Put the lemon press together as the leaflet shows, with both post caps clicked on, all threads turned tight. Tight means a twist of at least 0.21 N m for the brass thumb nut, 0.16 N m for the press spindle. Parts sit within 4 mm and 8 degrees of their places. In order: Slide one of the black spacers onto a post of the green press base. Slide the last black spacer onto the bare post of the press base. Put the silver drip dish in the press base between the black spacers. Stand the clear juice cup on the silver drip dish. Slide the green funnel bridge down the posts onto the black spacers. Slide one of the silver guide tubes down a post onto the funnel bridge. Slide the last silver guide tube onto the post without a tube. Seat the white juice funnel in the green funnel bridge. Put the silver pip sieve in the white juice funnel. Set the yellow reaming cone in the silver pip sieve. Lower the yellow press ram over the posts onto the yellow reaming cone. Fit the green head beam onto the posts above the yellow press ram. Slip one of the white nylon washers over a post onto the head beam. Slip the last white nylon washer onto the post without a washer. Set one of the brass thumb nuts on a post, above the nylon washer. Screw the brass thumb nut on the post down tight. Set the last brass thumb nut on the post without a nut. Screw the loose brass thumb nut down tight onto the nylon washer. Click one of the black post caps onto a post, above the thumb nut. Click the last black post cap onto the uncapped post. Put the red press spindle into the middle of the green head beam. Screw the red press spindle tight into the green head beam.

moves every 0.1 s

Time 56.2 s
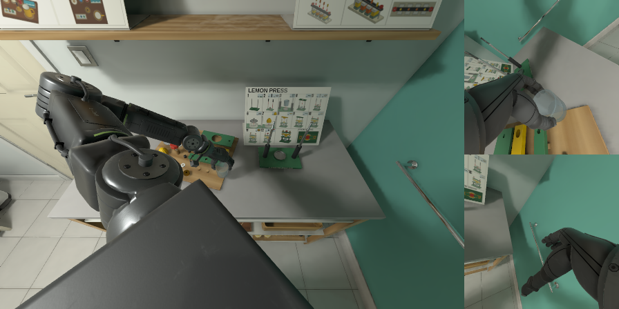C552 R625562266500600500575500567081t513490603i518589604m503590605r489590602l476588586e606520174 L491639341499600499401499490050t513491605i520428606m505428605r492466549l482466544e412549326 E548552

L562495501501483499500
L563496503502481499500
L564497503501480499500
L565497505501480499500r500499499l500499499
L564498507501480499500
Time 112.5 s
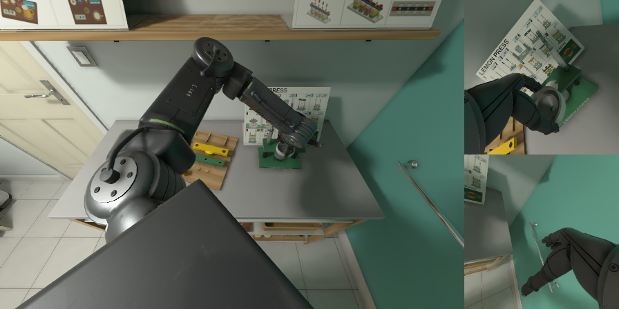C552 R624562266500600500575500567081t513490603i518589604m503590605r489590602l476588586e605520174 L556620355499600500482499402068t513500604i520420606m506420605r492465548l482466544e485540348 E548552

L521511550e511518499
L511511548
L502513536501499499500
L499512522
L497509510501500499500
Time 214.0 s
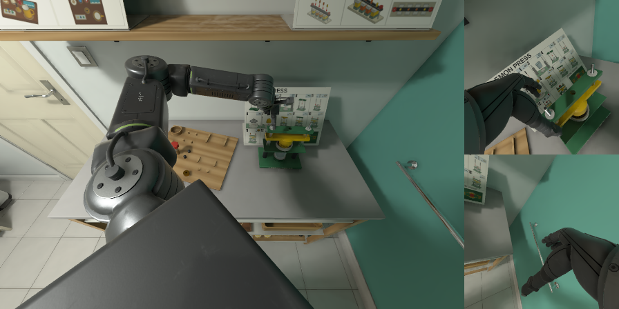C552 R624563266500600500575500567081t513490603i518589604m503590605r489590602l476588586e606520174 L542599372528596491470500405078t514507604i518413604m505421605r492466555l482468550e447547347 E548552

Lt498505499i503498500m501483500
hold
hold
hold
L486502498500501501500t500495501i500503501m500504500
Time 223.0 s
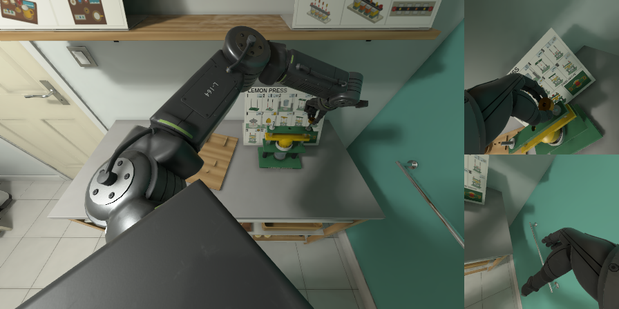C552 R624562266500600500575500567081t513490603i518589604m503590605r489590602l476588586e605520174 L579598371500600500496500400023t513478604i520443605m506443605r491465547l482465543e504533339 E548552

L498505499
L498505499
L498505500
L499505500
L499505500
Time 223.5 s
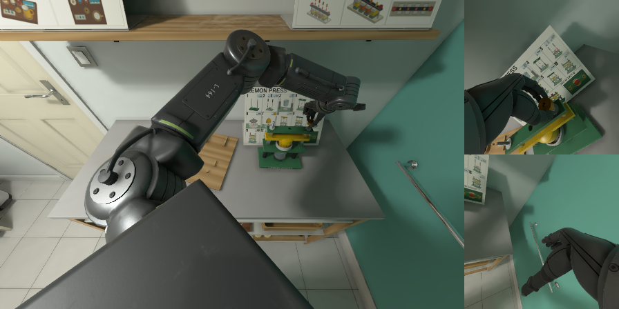C552 R624562266500600500575500567081t513490603i518589604m503590605r489590602l476588586e605520174 L579601371500600500496500400023t513478604i520443605m506443605r491465547l482465543e504535339 E548552

L499506499
L498506499
L498505499
L498505500
L498505500
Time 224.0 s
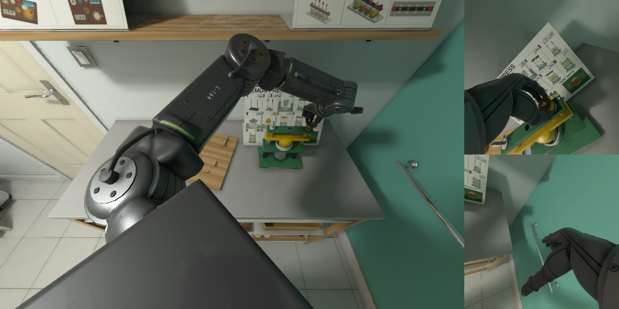C552 R624562266500600500575500567081t513490603i518589604m503590605r489590602l476588586e605520174 L579603371500600500496500400023t513478604i520443605m506443605r491465547l482465543e504536339 E548552

hold
hold
L499499500
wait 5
L499500499500523500500
L499500499500546500500t501487497i499507498m499505498r500499500
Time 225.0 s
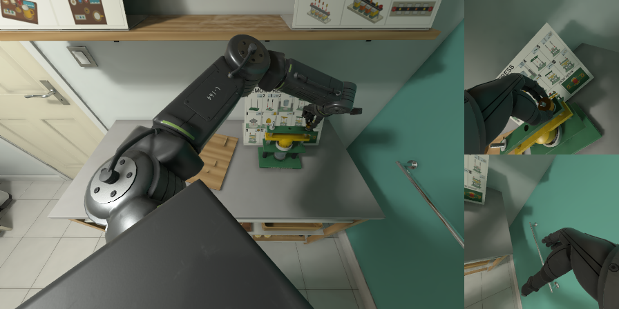C552 R624562266500600500575500567081t513490603i518589604m503590605r489590602l476588586e605520174 L579604371500600500490500401022t514479604i520444605m506444605r491465547l482465543e503536340 E548552

L499500499500562500500t501488497i499506498m500504498e457501519
L498499499500566499500t500489497
L498499499500565499500i499505499
L499499499500563499500t500487496i499507498m500506498
L499499499500560499500
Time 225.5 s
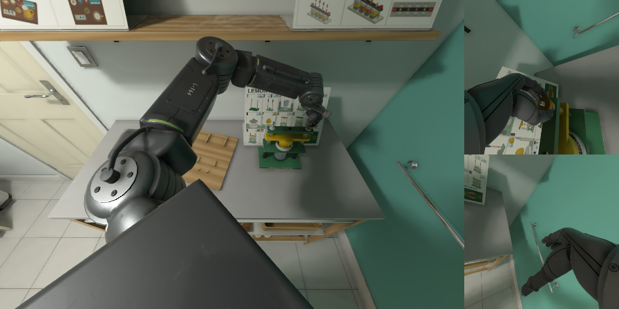C552 R624563266500600500575500567081t513490603i518589604m503590605r489590602l476588586e605520174 L579604370498600500413498451022t514477604i520443605m505442605r491464547l482465543e487540347 E548552

L499499500500559499500m500507498
L499499500500560499500t499488497
L499499500499563499500
L499499498499546498500t499493498i499504499m500503499
L500499498499504498500t499499500i500501500m499500500e505501499
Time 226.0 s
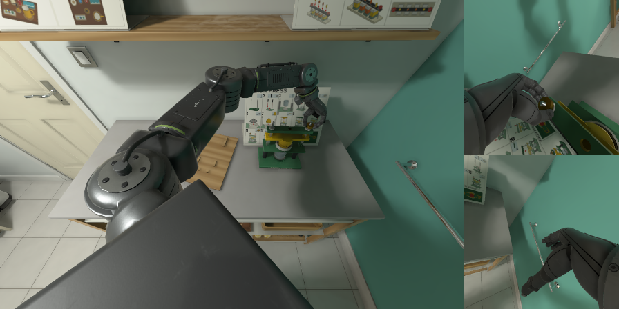C552 R624563266500600500575500567081t513490603i518589604m503590605r489590602l476588586e605520174 L579604371499600501407498536022t515478604i520443605m506443605r491464547l482465543e494553345 E548552

L499499499500465499500t499501500i500499500m500499500
L498499499500445499500t499500500i500498500m500498500
L498499498499441498500t500501500i500498500m500497500
L499499498499441498500t500502500i500498500m500497500
L500499498500441499500t500509500i500492500m500492500r500501502l500500501
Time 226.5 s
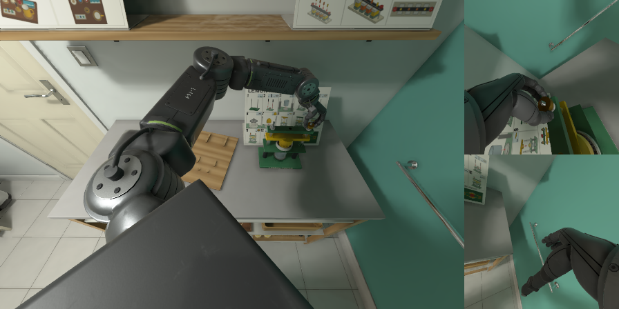C552 R624562266500600500575500567081t513490603i518589604m503590605r489590602l476588586e606520174 L579604370499600499405499468028t514481604i521441605m505440605r491464547l482465543e486542347 E548552

L501499499501439499500t499514500i500487500m500487500r500503503l500502504
L501498500501436500500t499517500i499483500m500483500r500501505l500501503
L500498501502433500500t499515500i499486500m500486500r500501503l501502504
L500498502502434500500r500500502l501501503e550500478
L508499512502450501500i500496500r500500502
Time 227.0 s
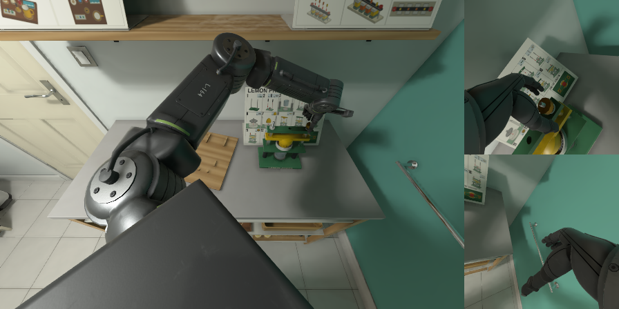C552 R624562266500600500575500567081t513490603i518589604m503590605r489590602l476588586e605520174 L579604371501600499473499404067t513501605i520421605m505421605r492466552l482467548e499537342 E548552

L520499525r500500502
L519499524501490501500l500500501
L511500514r500500502l500500501
hold
L498499501
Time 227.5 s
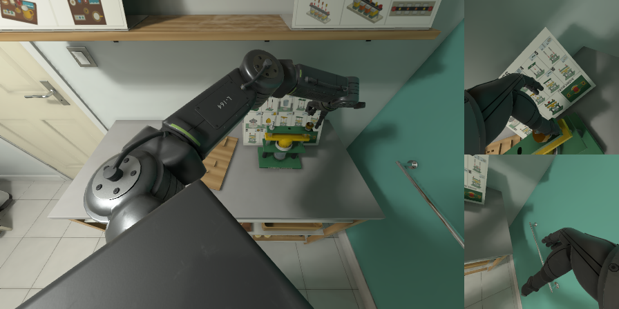C552 R624563266500600500575500567081t513490603i518589604m503590605r489590602l476588586e605520174 L585604378500600500496500400070t513502605i520419605m505420605r492466555l482467550e512542335 E548552

hold
L498499499
L490499496
L480499492e482488510
L472499494
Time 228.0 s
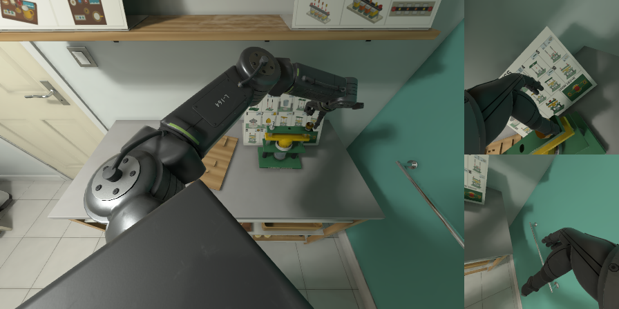C552 R624563266500600500575500567081t513490603i518589604m503590605r489590602l476588586e605520174 L582604377500600500496500400070t513502605i520419605m505420605r492466555l482467550e509540337 E548552

L471500501
L476500512
L485500521t496497500
L498500524t496495500
L510500522t498492501
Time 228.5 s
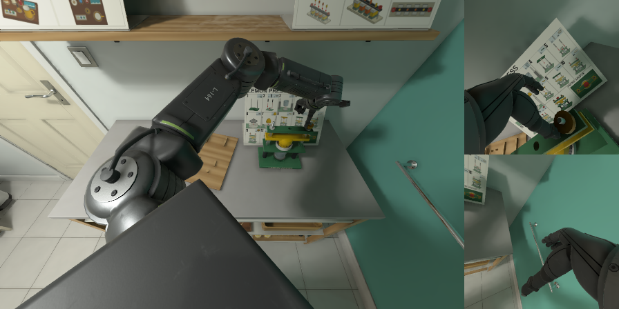C552 R624562266500600500575500567081t513490603i518589604m503590605r489590602l476588586e606520174 L575604382500600500496500400073t510505604i520419605m505420605r492466555l482467550e503539341 E548552

L519500511
L523500499t502496501
L518499486t503499500
L511498477t504503500
L498499475t503505500e498491500
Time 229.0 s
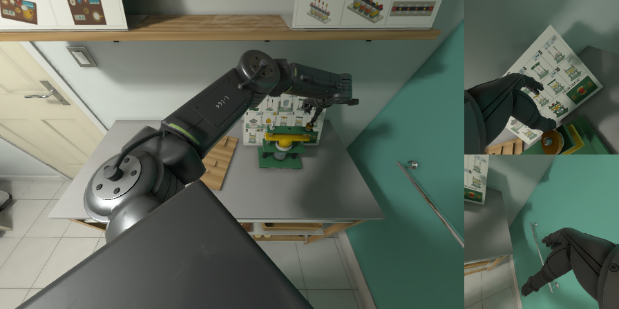C552 R624563266500600500575500567081t513490603i518589604m503590605r489590602l476588586e605520173 L583604382500600500496500400060t512492605i520419605m505420605r492466555l482467550e510542336 E548552

L487499477t501511499
L477499487t497511499
L473499498t495510499
L477500512t493505499
L485500521
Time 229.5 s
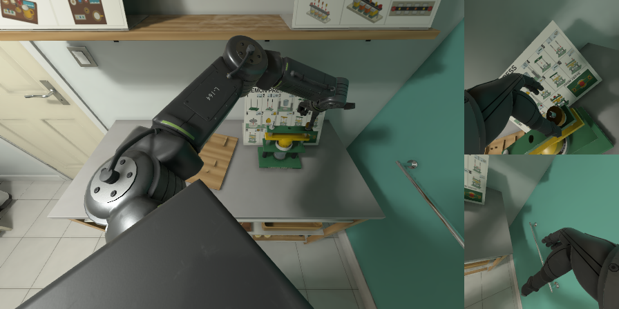C552 R624562266500600500575500567081t513490603i518589604m503590605r489590602l476588586e605520174 L576604378500600501496501400074t513507604i520419605m505420605r492466555l482467550e503537341 E548552

L499501523t498498500
L511500520t500496501
L520499509t501496501
L523499498t504496501
L520499486t509497501
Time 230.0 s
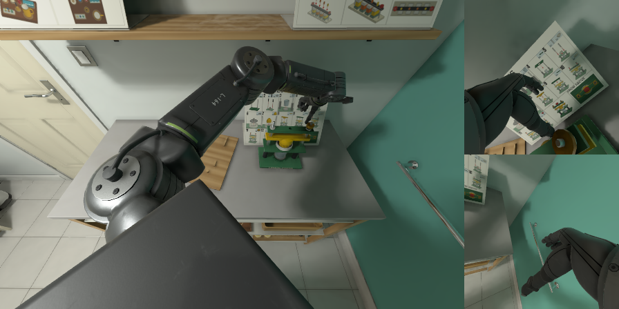C552 R624562266500600500575500567081t513490603i518589604m503590605r489590602l476588586e605520174 L579604385500600500496500400069t504502604i520419605m505420605r492466555l482467550e508542338 E548552

L513500477t511501500e512496491
L501500474t510506500e499490499
L488499475t506511499
L478499485t501512499
L473498499t498508499
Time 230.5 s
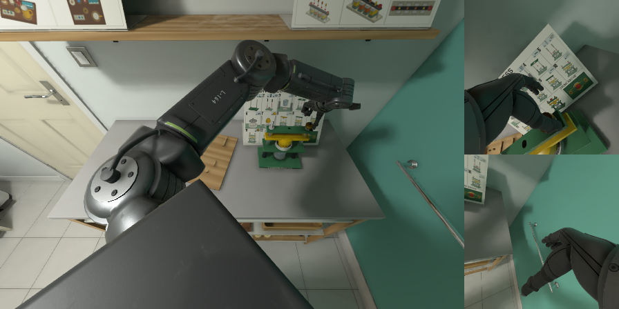C552 R624562266500600500575500567081t513490603i518589604m503590605r489590602l476588586e605520174 L580604377500600500496500400070t519502605i520419605m505420605r492466555l482467550e506538338 E548552

L477499513t496504499
L486500522t495499500
L500501523t496496500
L511500521t497493501
L520500510t501493501
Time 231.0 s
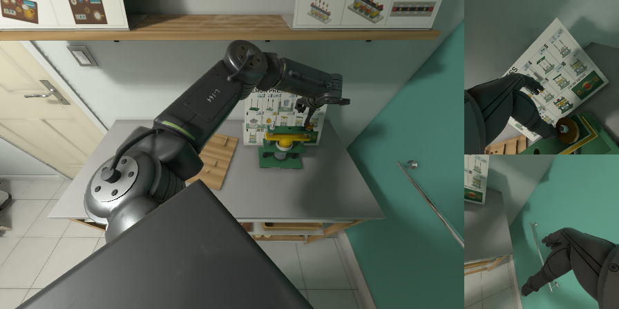C552 R624562266500600500575500567081t513490603i518589604m503590605r489590602l476588586e606520174 L576604384500600500496500400073t509505603i520419605m505420605r492466555l482467550e505540340 E548552

L523500499t504495501
L519499486t507497501
L512499477t508501501
L500499474t506504500e498489499
L487499476t503509500e488487506
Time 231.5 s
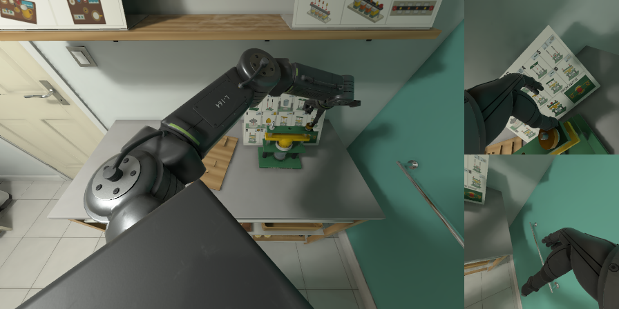C552 R624563266500600500575500567081t513490603i518589604m503590605r489590602l476588586e605520173 L583604380500600500496500400061t516494605i520419605m505420605r492466555l482467550e509541336 E548552

L477499486t499510499e481488510
L473499498t496509499
L477499512t493506499
L485500522t492502499
L499500524t494499500
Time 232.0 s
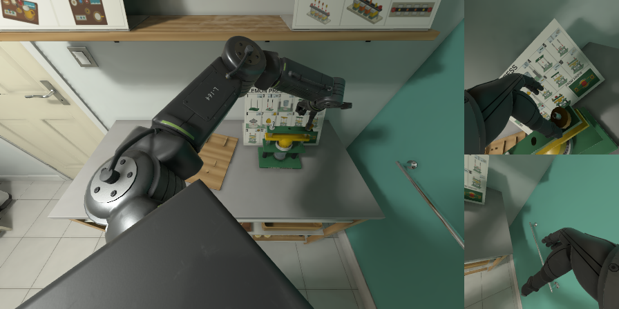C552 R624563266500600500575500567081t513490603i518589604m503590605r489590602l476588586e605520174 L575605380500600500496500400076t513508603i520419605m505420605r492466555l482467550e502538341 E548552

L511500521t497496500
L520500510t500495501
L523499498t502496501
L519499485t506497501
L513499477t510501501
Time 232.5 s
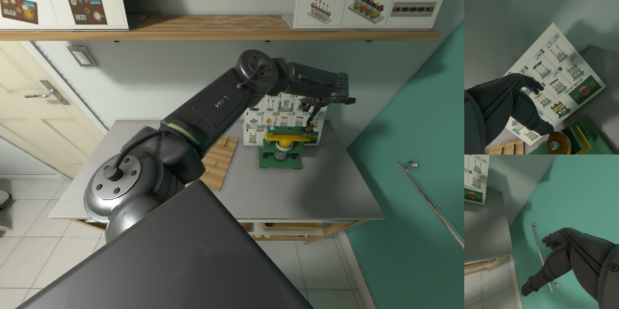C552 R624563266500600500575500567081t513490603i518589604m503590605r489590602l476588586e605520174 L582605384500600499496499400063t505496604i520419605m505420605r492466555l482467550e510542336 E548552

L506500478t510506500
Lt508512500
L499499492t503515499
Lt499506499
Lt497500499
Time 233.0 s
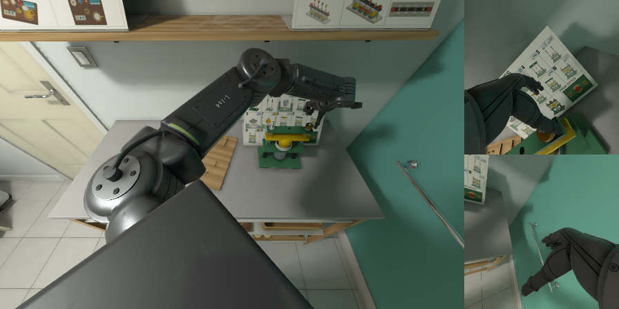C552 R624563266500600500575500567081t513490603i518589604m503590605r489590602l476588586e605520174 L583605379500600500496500400072t516504605i520419605m505420605r492466555l482467550e510542337 E548552

Lt496498500
hold
L496499497t498499500
L489499491e493493504
L481500490e486490508
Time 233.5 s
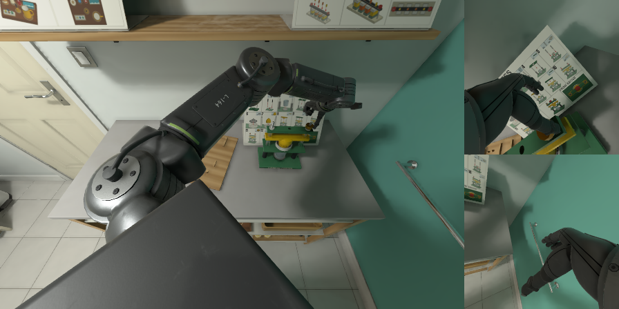C552 R624563266500600500575500567081t513490603i518589604m503590605r489590602l476588586e605520174 L583605378500600500496500400069t515501605i520419605m505420605r492466555l482467550e509540337 E548552

L475500496t497500500e480490510
L475499507e481495510
L481500518t496497500e488500506
L492500523
L505500523t499495501
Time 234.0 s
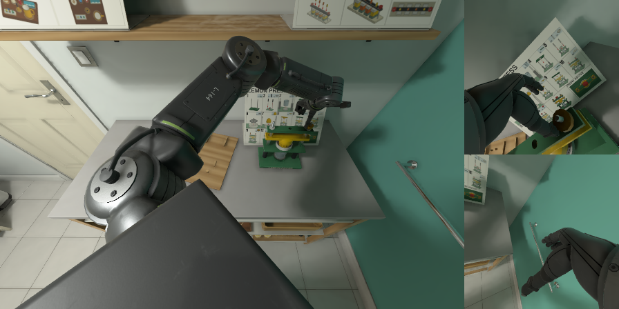C552 R624562266500600500575500567081t513490603i518589604m503590605r489590602l476588586e606520174 L575605381500600500496500400071t510504604i520419605m505420605r492466555l482467550e503538341 E548552

L515500517t501496501
L522499504t502498501
L521499492t504500500
L515499481t503502500
L505499476t502504499
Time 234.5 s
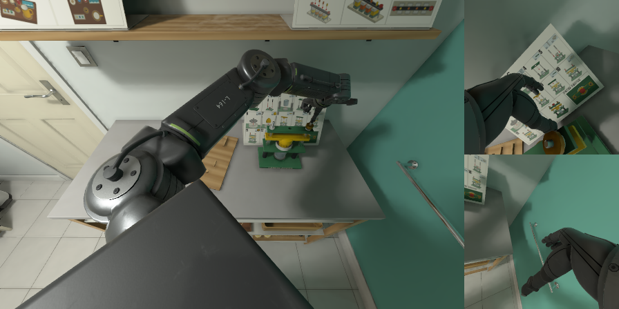C552 R624562266500600500575500567081t513490603i518589604m503590605r489590602l476588586e605520174 L582605383500600500496500400063t512495605i520419605m505420605r492466555l482467550e510542336 E548552

L493499475t502508499
L482499481t499511499
L475499492t496510499e480490511
L474499505t494508499e481491509
L480500517t494503499
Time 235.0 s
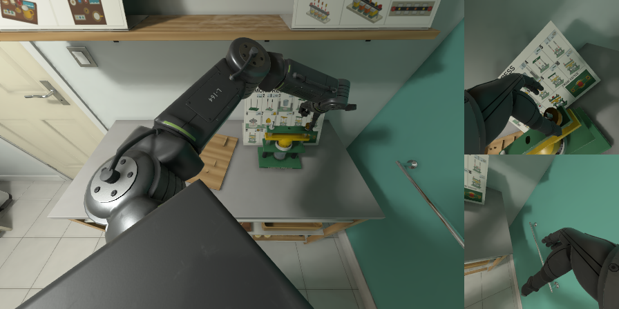C552 R624562266500600500575500567081t513490603i518589604m503590605r489590602l476588586e605520174 L577605378500600501496501400075t514507604i520419605m505420605r492466555l482467550e504537340 E548552

L492500523t496499500
L506501523t499496500
L516500516t501494501
L522499504t504494501
L522499492t507495501
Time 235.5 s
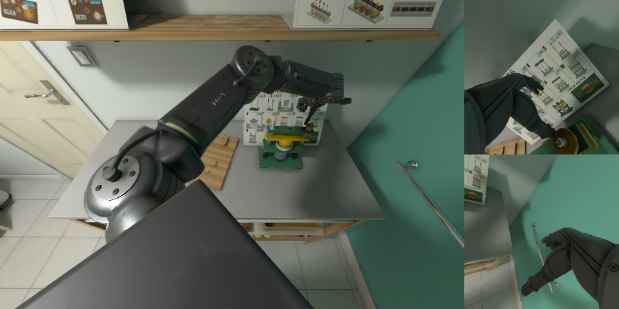C552 R624562266500600500575500567081t513490603i518589604m503590605r489590602l476588586e605520174 L579605386499600500496500400069t505502604i520419605m505420605r492466555l482467550e508541338 E548552

L516500480t510498501
L507500475t509503500
L493499475t505506500
L482498481t501508499
L475498492t499506500e480488510
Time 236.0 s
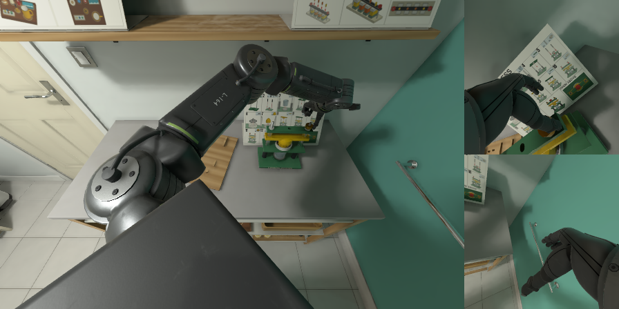C552 R624563266500600500575500567081t513490603i518589604m503590605r489590602l476588586e604520174 L582605378500600500496500400067t518499605i520419605m505420605r492466555l482467550e507539338 E548552

L475499505t495505500
L481500517t494502500
L492500524t494498500
L505500524t496495501
L515500517t499492502
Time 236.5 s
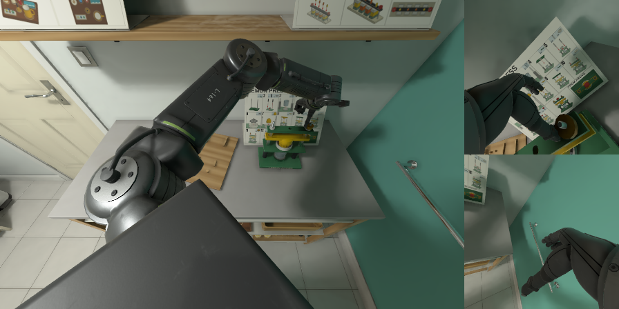C552 R624562266500600500575500567081t513490603i518589604m503590605r489590602l476588586e606520174 L576605384500600500496500400077t509509603i520419605m505420605r492466555l482467550e504539340 E548552

L522500505t502491502
L522500493t506492502
L517500481t509496501
L506499475t508501500
L493498475t505505499e492487503
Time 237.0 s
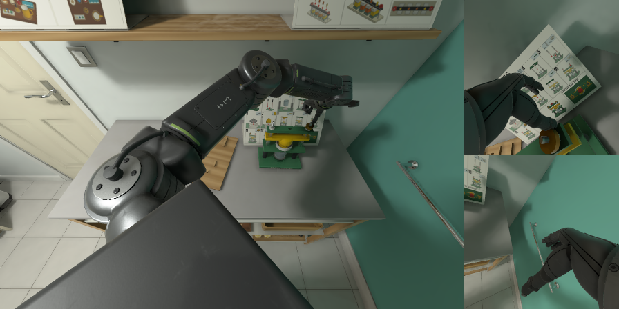C552 R624563266500600500575500567081t513490603i518589604m503590605r489590602l476588586e605520173 L583605381500600500496500400060t514493606i520419605m505420605r492466555l482467550e510542336 E548552

L481498481t502509499
L475499492t498510499
L473500503t494508499
L476499512t492505499
L486500507t492498500i500505500m500505500
